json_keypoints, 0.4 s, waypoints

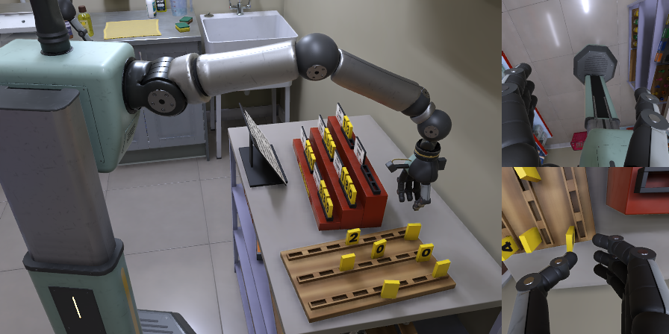R 102 -873 137, 0 0 -100, 97 23 0, 20, tips 0 -20 145, 23 18 147, 0 18 146, -23 18 147. L 381 150 433, 0 0 -100, 0 -100 0, 126, tips 0 76 145, 23 -74 147, 0 -74 147, -23 -74 147. Base. Camera -849 -524 890, 82 8 -57, 9 -100 0
{"right": {"points": [102.2, -872.8, 256.6, 82.8, -877.2, 136.6, 122.1, -867.9, 136.6], "thumb": [0.0, -19.6, 144.6], "index": [23.0, 17.8, 146.9], "middle": [0.0, 18.4, 146.3], "ring": [-23.0, 17.8, 146.9]}, "left": {"points": [381.2, 150.5, 553.4, 380.9, 77.3, 433.5, 380.7, 223.4, 433.3], "thumb": [0.0, 75.7, 144.9], "index": [23.0, -74.0, 146.6], "middle": [0.0, -74.0, 146.6], "ring": [-23.0, -74.0, 146.6]}, "base": [0.0, 0.0, 0.000]}

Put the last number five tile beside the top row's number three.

{"right": {"points": [78.5, -883.0, 225.5, 57.2, -886.0, 105.7, 97.6, -881.1, 105.3], "thumb": [0.0, -19.5, 144.7], "index": [23.0, 18.4, 146.6], "middle": [0.0, 18.5, 146.3], "ring": [-23.0, 18.4, 146.6]}, "left": {"points": [381.5, 150.1, 553.3, 381.3, 77.0, 433.4, 381.2, 223.1, 433.2]}}
